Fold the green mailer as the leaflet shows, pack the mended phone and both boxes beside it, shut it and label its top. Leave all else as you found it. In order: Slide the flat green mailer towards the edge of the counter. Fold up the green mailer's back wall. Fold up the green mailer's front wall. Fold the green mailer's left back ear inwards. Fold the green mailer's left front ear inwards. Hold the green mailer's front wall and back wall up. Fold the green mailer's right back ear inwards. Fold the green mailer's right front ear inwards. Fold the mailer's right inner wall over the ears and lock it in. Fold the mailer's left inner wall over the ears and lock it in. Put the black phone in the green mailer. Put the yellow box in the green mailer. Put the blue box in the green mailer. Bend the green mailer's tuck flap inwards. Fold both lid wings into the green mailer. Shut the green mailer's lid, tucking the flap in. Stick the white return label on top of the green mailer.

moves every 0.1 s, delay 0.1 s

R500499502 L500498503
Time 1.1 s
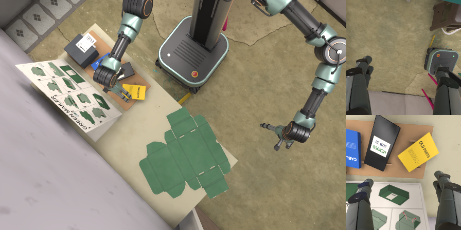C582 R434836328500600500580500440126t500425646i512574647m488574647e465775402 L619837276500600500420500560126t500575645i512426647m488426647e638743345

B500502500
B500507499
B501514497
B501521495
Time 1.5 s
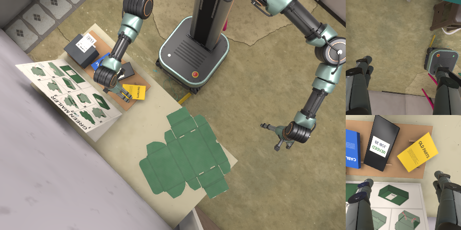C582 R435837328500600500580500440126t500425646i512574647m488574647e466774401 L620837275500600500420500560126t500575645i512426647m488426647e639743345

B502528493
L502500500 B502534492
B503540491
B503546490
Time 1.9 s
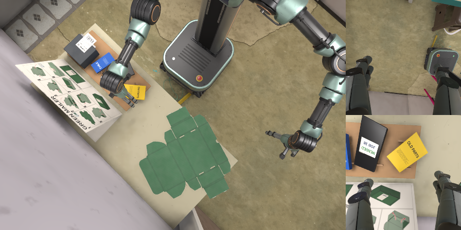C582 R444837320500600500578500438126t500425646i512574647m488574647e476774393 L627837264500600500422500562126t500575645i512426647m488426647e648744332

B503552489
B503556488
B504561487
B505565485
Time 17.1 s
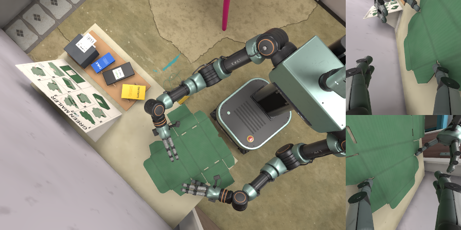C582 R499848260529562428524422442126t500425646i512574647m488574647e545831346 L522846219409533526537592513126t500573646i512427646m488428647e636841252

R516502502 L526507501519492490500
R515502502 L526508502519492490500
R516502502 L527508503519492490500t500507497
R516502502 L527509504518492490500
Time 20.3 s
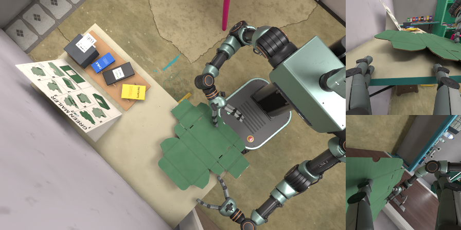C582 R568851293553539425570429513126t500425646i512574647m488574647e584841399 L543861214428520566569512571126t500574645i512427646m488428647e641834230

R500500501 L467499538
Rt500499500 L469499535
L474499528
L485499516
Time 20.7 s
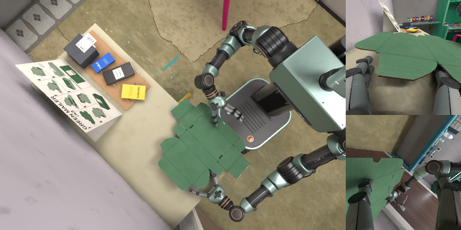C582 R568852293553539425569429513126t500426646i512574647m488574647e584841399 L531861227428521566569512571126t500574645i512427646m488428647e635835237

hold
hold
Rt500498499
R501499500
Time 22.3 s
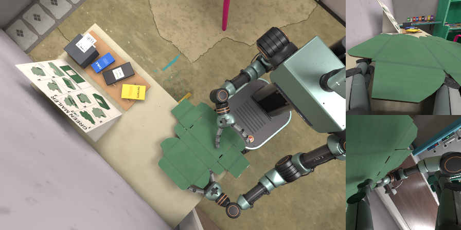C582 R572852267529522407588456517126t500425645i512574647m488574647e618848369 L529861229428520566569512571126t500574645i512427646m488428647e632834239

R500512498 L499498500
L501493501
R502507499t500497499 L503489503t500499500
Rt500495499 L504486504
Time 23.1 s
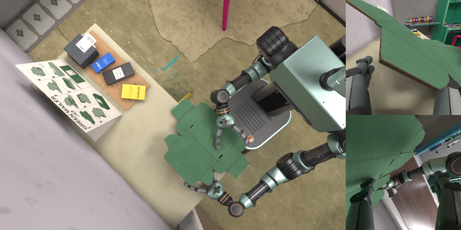C582 R571854266526522406590460516126t500430648i512574647m488574647e620848367 L531854231428521566569513571126t500571646i512427646m488428647e634837241

L512491513
Rt500489495 L512493513t500506498
Rt500489494 L513495514
Rt500488494 L513497515t500508496
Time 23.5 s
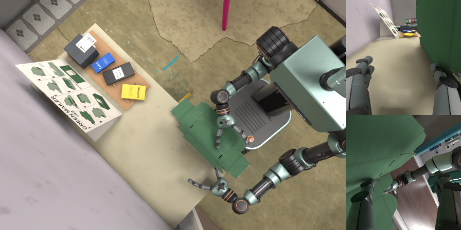C582 R571854266527522406590459516126t500428647i512574647m488574647e620848367 L535851235428521566569514571125t500569647i512427646m488428647e639841245

Rt500488494 L514499515t500509496
L513502514t500510496
Rt500490495 L513505513t500510496
L511507511t500510496
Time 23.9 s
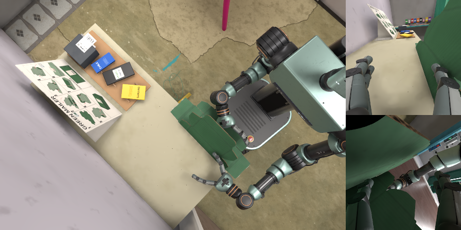C582 R572855266528522407589458517126t500425645i512574647m488574647e619848367 L541851241428520566569513572126t500572646i512427646m488428647e645845252

L509507509t500509496
L506505506t500509496
hold
Lt500511496
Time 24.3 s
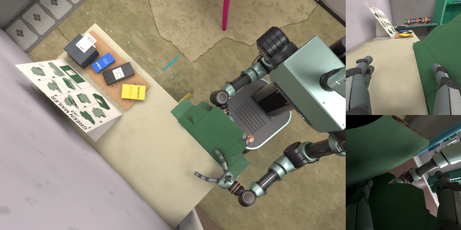C582 R572855266528522407589458517126t500424645i512574647m488574647e619848367 L542853243428520566569512572126t500572646i512427646m488428647e647846254

Rt500492497
L501502502t500512495
L497500498
L492497493t500513494
L488494487
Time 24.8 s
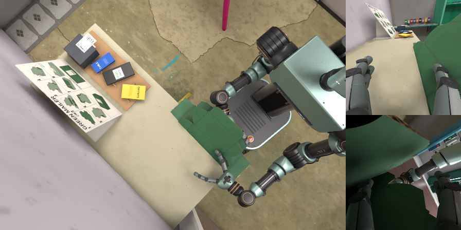C582 R572855266528522407589458517126t500425646i512574647m488574647e619848367 L541852242428520566569512571126t500576645i512427646m488428647e646846253

L486495483
L486500479t500502498
L488505476t500499500
L490508474t500498501
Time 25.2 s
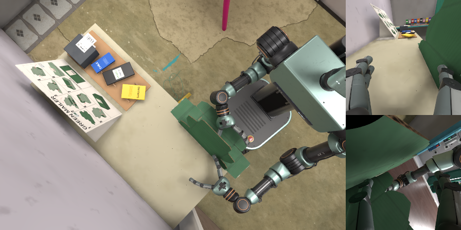C582 R572855266528522407589458517126t500424646i512574647m488574647e619848367 L535852233428520567569512571126t500582642i512427646m488428647e639840244

Rt500492496 L495508471t500497502
R500501501 L508505465t500494503
R500497501 L522503461t500494502
R500493501 L532502457t500495502
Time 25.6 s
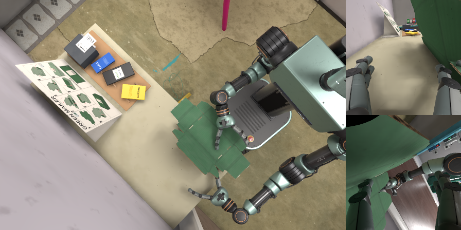C582 R572854266528522407589457517126t500422645i512574647m488574647e619848367 L538854219428520566569512571126t500577644i512427646m488428647e639835233

R500489501502500496500t500495497 L538502461500500499500
R495484500506498490500t500502501 L542501471501499498500
R490481499512496482500t500506503 L544501484503498498500
R484479498517494474500t500507503 L546503490505497496500
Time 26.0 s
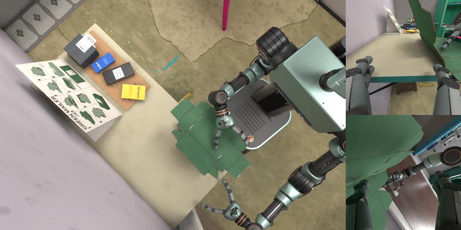C582 R570850265532525409584447515126t500419643i512574647m488574647e616849366 L552855207428521566569510572126t500574645i512427646m488428647e647835227

R482479498520493471500 L544503494505497496500
R483481498518494474500 L538502497504498496500
R487485499515495479500 L530501498504498497500
R494491500508497488500 L517500500
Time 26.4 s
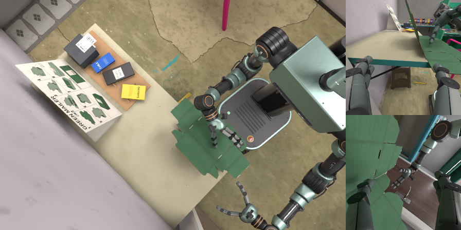C582 R564842264551532420557418503126t500425645i512574647m488574647e593851359 L570856204426521564566501575126t500574646i512427646m488428647e664839226

L506499501
hold
L500499501
hold
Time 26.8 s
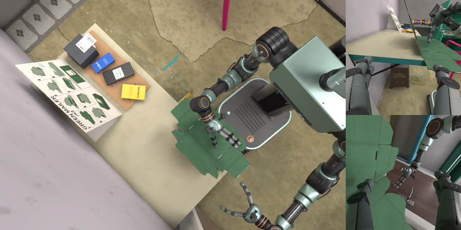C582 R563840264555532423551414500126t500425645i512574647m488574647e587851357 L572857204426521564565500576126t500574646i512427646m488428647e669839226

hold
R500500501
L499499502
hold
L500499501
hold
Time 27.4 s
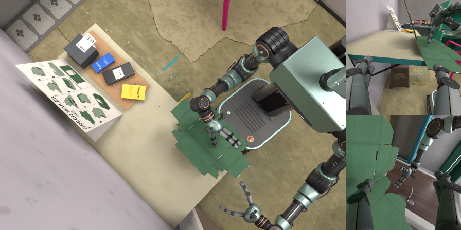C582 R563841264555532423551414500126t500425645i512574647m488574647e587851357 L572857204426521564565500576126t500574646i512427646m488428647e668839226

hold
B497497501
B489490504
B479481507
B468472510
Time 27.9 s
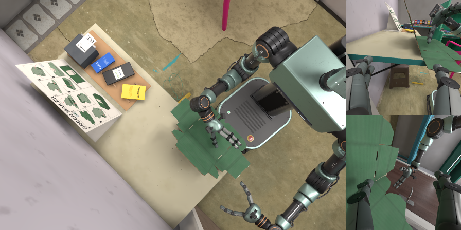C582 R563841265555533423551414500126t500425645i512574647m488574647e588851359 L573857205426520564565499576126t500574646i512427646m488428647e669839228

B460466512
B455461514
B453459515
B452458516
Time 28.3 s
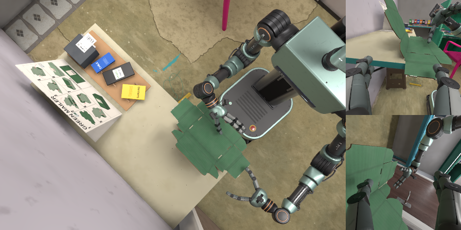C582 R569840284558532425551414503126t500425645i512574647m488574647e590851377 L581856224424521561562500578126t500574646i512427646m488428647e676839249

B457462514
B461466513
B469473510
R500500499 B479481507
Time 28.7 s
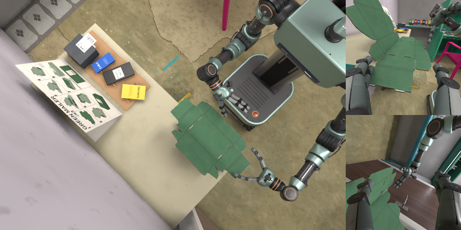C582 R574841305561532427551414505126t500425645i512574647m488574647e592851399 L589856246421521558559500581126t500574646i512427646m488428647e683839275

B490491503
hold
hold
hold
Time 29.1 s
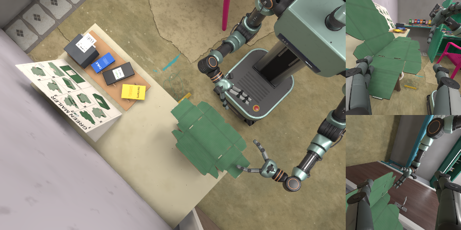C582 R576841312562532428551414506126t500425645i512574647m488574647e592851406 L591856253420521557558500582126t500574646i512427646m488428647e685839283

hold
hold
hold
hold
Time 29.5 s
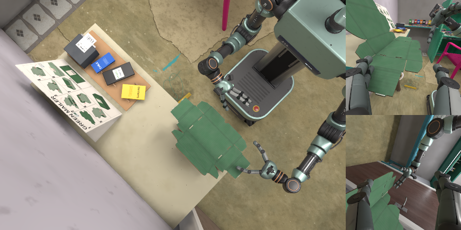C582 R576841311562532428551414505126t500425645i512574647m488574647e592851406 L591857252420521557558500581126t500574646i512427646m488428647e685839283

hold
hold
hold
R494498490504502495500 L510499516
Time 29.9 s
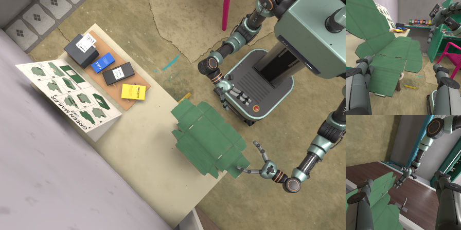C582 R576841311562532428551414505126t500425645i512574647m488574647e592851406 L591857252420521557558500581126t500574646i512427646m488428647e685839283

R486497477508505490500 L520500531
R481496466511506488500 L527500541
R479496462511506488500 L527500543
R478497457510505490500 L521501544
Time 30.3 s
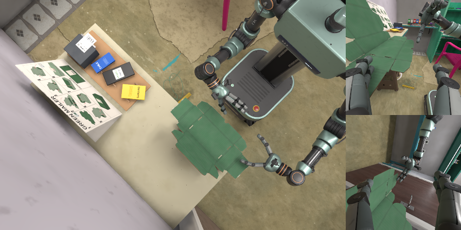C582 R571840303562532428541409494126t500425645i512574647m488574647e588849397 L598857262420521557558500582126t500574646i512427646m488428647e696841289

R479499454509503493500 L512502541
R480500451507502495500 L505503540
R481501452506502495500 L502503539
R483501456506502496500 L499504538
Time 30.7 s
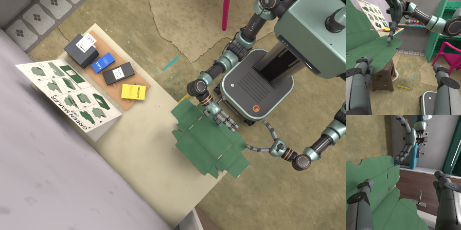C582 R561840280563534430528406479126t500425645i512574647m488574647e577839374 L603858282420521557558500582126t500574646i512427646m488428647e710844304

R485501463505502498500 L495506534
R489502474502501499500 L488514531
R492504486 L481522527
R495506492 L477526524
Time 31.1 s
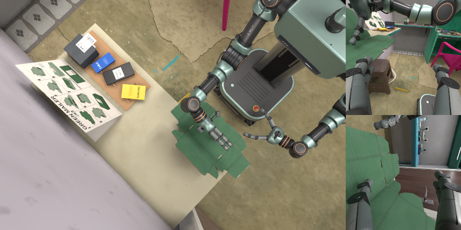C582 R556841267563536431524407474126t500425645i512574647m488574647e572831366 L601862294420521557558500582126t500574646i512427646m488428647e708847313

R496508494 L476525521
R498510497 L472517510
R499512500 L471506500
R500508501 L481495496
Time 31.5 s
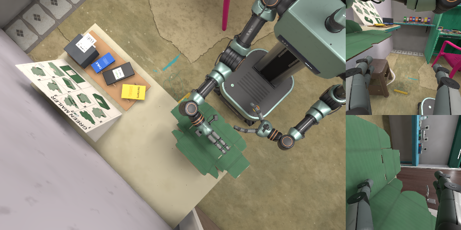C582 R555845264563535431524406474126t500426646i512574647m488574647e570829364 L589872301420520557558500581126t500574646i512427646m488428647e690851323

R501505501 L492489498
Rt500494498 L499484498
Rt500493498 L499480498i500499500
Rt500491497 L499478498
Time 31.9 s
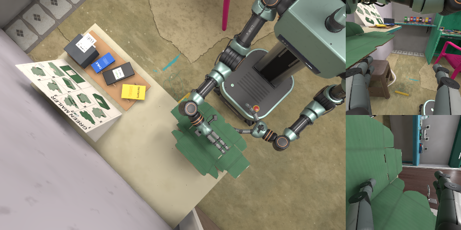C582 R554845264563536431525407474126t500431647i512574647m488574647e569829364 L585868300420521557558499582126t500574646i512428647m488428647e689851322

Rt500489496 L498478498
R503506500500500499500t500487495 L495480495i500499500
Rt500484494 L492480491
Rt500482493 L488483489
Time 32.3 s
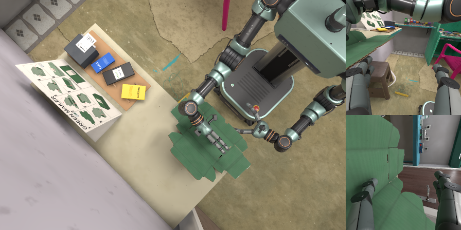C582 R554845264562537431525407474123t500434649i512574647m488574647e569828364 L584860299420521557558499582126t500574646i512427647m488428647e688851321

Rt500481492 L486485487
Rt500479491 L485489487i500495498
Rt500479490 L485492487i500493497
Rt500478489 L486495488i500491496
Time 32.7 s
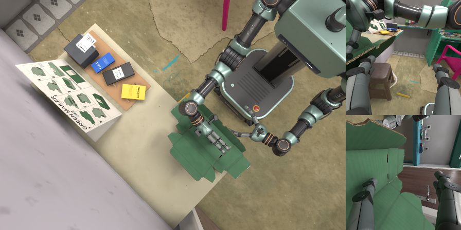C582 R554844264562537431526407474124t500432649i512574647m488574647e569828364 L580855295420521557558499582126t500574646i512433649m488428647e683851316

Rt500479489 L488497488i500489495m500498499
Rt500481489 L489500489i500490496
L488502489i500491496m500493497
L489504490499500500500i500492497m500490496
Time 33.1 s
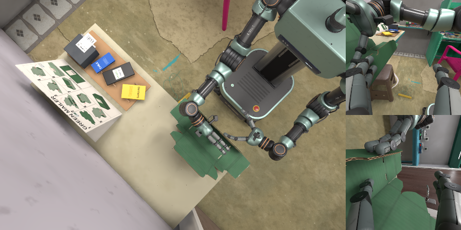C582 R555845263563536431525407475126t500425646i512574647m488574647e570828364 L575854290421520557558499581126t500574646i512428647m488434649e678850312

L491505493m500487496
L497503499i500501501m500484495
L504500506i500505502m500482494
L510498511m500482493
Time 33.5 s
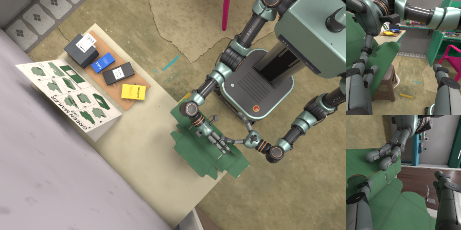C582 R555845263563535431525406475126t500425645i512574647m488574647e569828364 L572855288421521557559500581126t500574646i512421644m488435649e675849310

L514499512m500484493
L520503510i500502501
L525506508
L529508503
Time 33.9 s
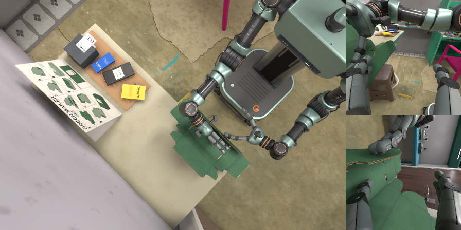C582 R555845263563535431525406475126t500425645i512574647m488574647e570828364 L578854292421521557558500581126t500574646i512426646m488422645e681850314

L531507497m500497498
L539504482500498500500m500504501
L547501467499497499500m500509504
L550499458499496498500m500508504
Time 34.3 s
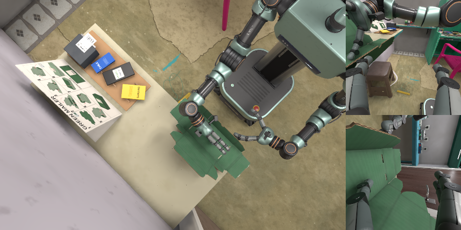C582 R555845263563535431525406475126t500425645i512574647m488574647e570829364 L591856290420521556557500582126t500574646i512427647m488418642e697849311

L543498457499495498500m500506503
L520498455497493498500
Rt500483492 L495498453495491499500
L476499447493490500500
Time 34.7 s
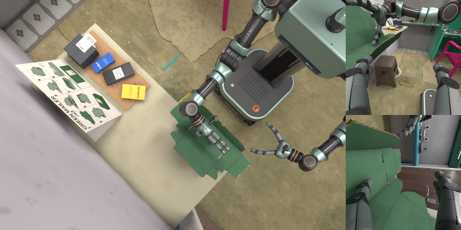C582 R555845263563536431525407475126t500424645i512574647m488574647e569828364 L608856271417525549551501586126t500574646i512427647m488426646e716838295

L468499442493490500500
L465498441493490499500
L463498442492490499500
L460498449491491500500
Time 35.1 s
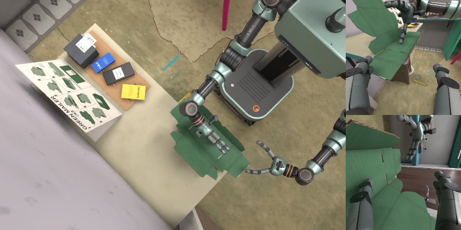C582 R555845263563535431525407475126t500425646i512574647m488574647e569828364 L597856247411529535539509592126t500574646i512427647m488427647e701839286

L458498455491492500500
L454498459492492500500
L452498460492492500500
L455498464492493499500
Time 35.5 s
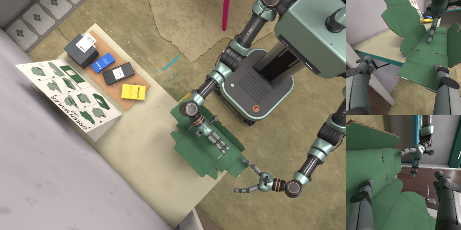C582 R555845263563536431525407474126t500425646i512574647m488574647e570829364 L577855224407532520527521594126t500574646i512427647m488427647e675834277

Rt500482490 L457497466492493499500
L463498471493494499500
L471499478494495500500
L484499488
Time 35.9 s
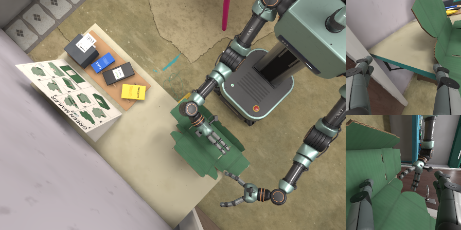C582 R555845263563535431525407475126t500425646i512574647m488574647e570829364 L562854211406534509520529593126t500574646i512427647m488427647e661826272

Rt500482489
L500500501
hold
hold
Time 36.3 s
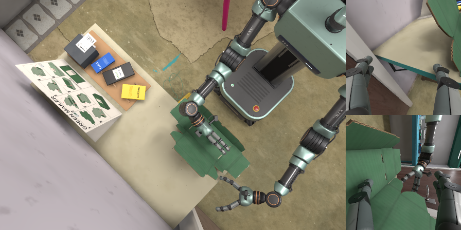C582 R555845263563535431525407475126t500425645i512574647m488574647e570829364 L558854208406534506518532593126t500574646i512427647m488427647e656822270

hold
Rt500483491 L489502512500499499500
L481504523
L495502528500499500500
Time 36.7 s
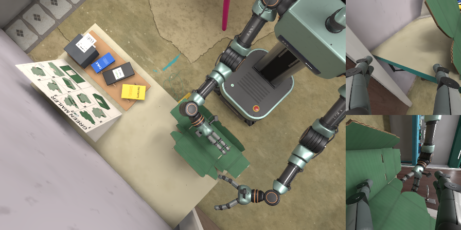C582 R555845263563535431525407475126t500424645i512574647m488574647e570829364 L555855211406534506517532593126t500574646i512427647m488427647e656823271

L516498527
Rt500483491 L524496526
L517492525
L507491525
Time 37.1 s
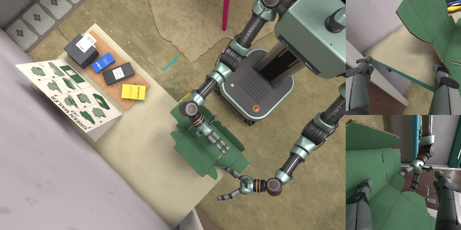C582 R555845263563535431525406475126t500425645i512574647m488574647e570829364 L560855222406534504516532593126t500573646i512427647m488427647e664834280

L500493525
L492494524t500502499
L486495521t500503499
L479496517
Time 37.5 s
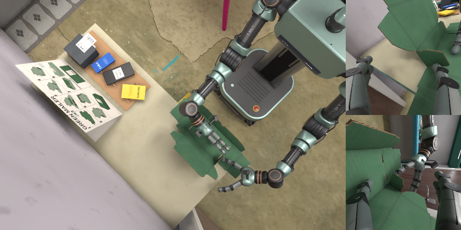C582 R555845263563535431525406475126t500425645i512574647m488574647e570829364 L559852231406534505516532593126t500573646i512427647m488427647e667839287

Rt500484492 L476499512
L475503505
L476507500
L484506499
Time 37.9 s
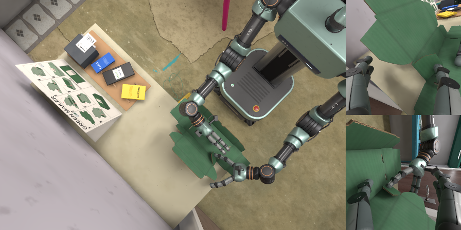C582 R555845263563535431525406475126t500425645i512574647m488574647e570829364 L550852235406534505517532593126t500575645i512427647m488427647e660839290

L494502500
Rt500483491 L510496501
L522492501t500499500
L530494496
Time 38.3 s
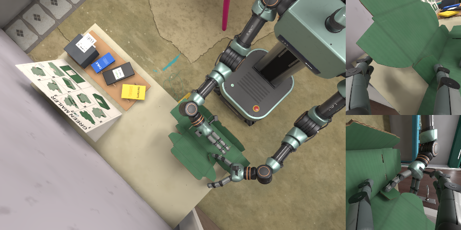C582 R555845263563535431525406475126t500425646i512574647m488574647e570829364 L551852235406534505517532593126t500575645i512427647m488427647e660839290

L531498490500501500500
L533504489504507497500
L538508492509514494500
L543510498512518493500
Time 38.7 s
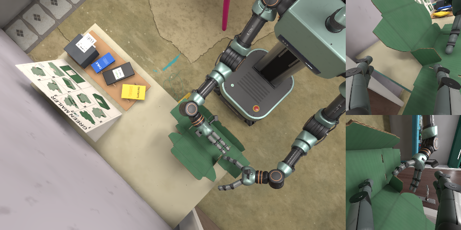C582 R555845263563535431525406475126t500425646i512574647m488574647e570829364 L563853231408537512523528593126t500575645i512427647m488427647e668839286

L544510506512518493500
L543509521507512495500
L539508536
Rt500483490 L518507538501501499500
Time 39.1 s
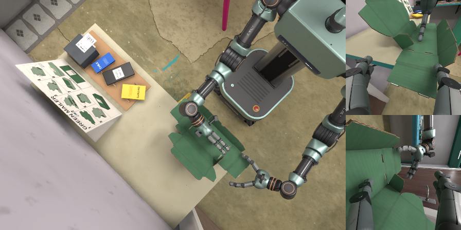C582 R555845263563536431525407474126t500425646i512574647m488574647e570829364 L582857237416541535544513589126t500575645i512427647m488427647e677835279

L491504527
L475502508
L473499492
L475495485
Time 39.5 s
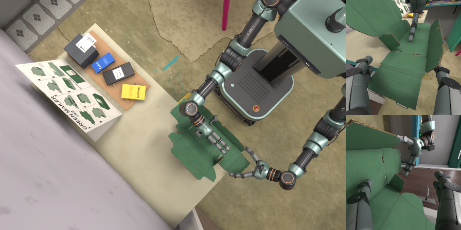C582 R555845263563535431525406475126t500425645i512574647m488574647e570829364 L579859245416541536544513589126t500575645i512427647m488427647e681840285

L476493486
L476494492t500497501
L475494499t500496502
L476495508
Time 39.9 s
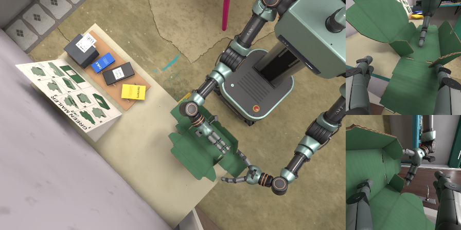C582 R555845263563536431525407475126t500425645i512574647m488574647e570829364 L569857240416541536544512589126t500577644i512427647m488427647e669836281

L479495514t500496502
L484497520
Rt500483492 L490499525
L496503526
